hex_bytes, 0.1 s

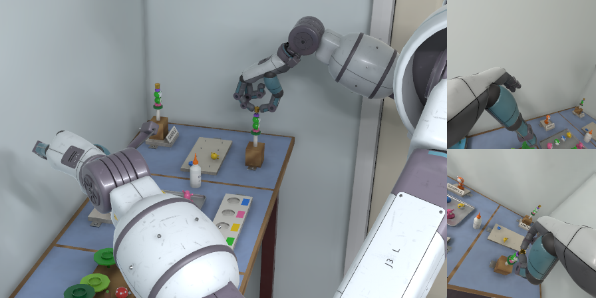R 104 808 1835, -1 100 0, -93 -1 38, 3, tips 24 40 133, 27 73 135, 9 54 79. L -232 633 1187, 6 63 77, 90 29 -31, 119, tips 21 13 152, 30 -130 154, 6 -130 154. Base. Camera 1762, 1 45 89, 100 -2 0

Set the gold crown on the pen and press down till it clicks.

800800800800800800F427FE7EB7FB7FF812804800800800800800800800800800000800800800800800800800800800800800800
